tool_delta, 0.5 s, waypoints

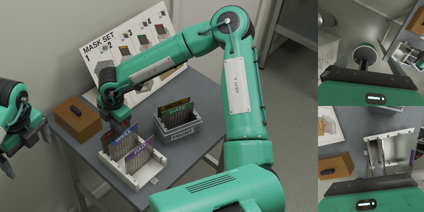R -129 977 779, 0 100 0, 72 0 -70, 20. L -304 766 523, 0 100 0, 53 0 85, 110. Base. Camera 1954, 1 74 67, 100 -1 0

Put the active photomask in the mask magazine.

R501501486500500500480 L500500500 B500500500
